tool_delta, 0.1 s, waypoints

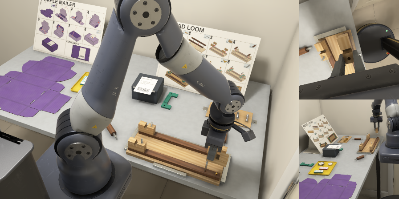R 208 663 546, -1 100 0, -38 -1 -92, 22. Base. Camera 789, 1 64 77, 100 -2 0

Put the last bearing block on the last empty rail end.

R497500501500500500478 B501500500
